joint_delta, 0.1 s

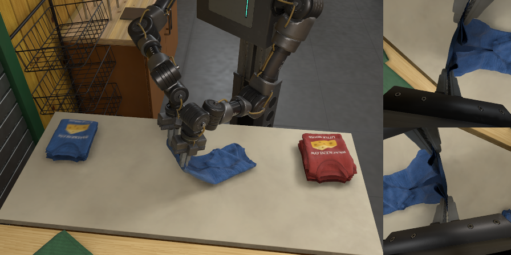R joints 68 -9 -88 64 -75 -32 89, 528 83 179, 22 9 -97, 91 -39 17, 6. L joints 22 -6 -2 93 -2 -104 -107, 572 189 182, 18 -8 -98, -90 38 -20, 4. Torso joints 936. Base. Camera 1184 835 1205, -51 -51 -69, -70 71 0

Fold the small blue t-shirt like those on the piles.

R520500477537490519546502 L488507485538518477499498 B500500500
